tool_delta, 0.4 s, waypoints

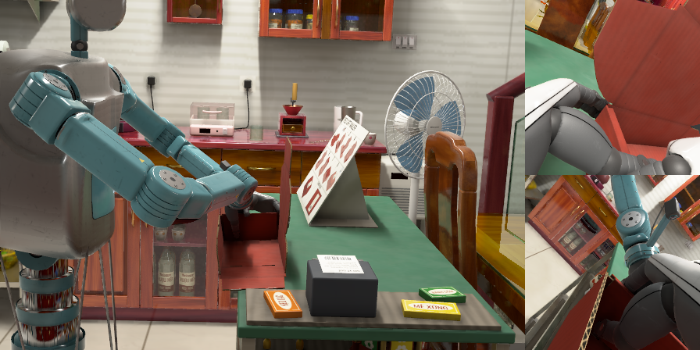R -49 479 1789, 8 94 34, -6 -33 94, 4, tips 15 32 123, 20 50 124, 4 51 124. L 19 452 1777, 2 31 -95, -100 -5 -4, 76, tips 35 -4 124, 22 -95 126, 4 -96 125. Base. Camera 510, 1 19 98, 100 -4 0

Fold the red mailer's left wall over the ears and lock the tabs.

R498501494499500500505t500497500i501503500m500503500 L500503508494498479513t481510499i500497500m500498500 B500500500
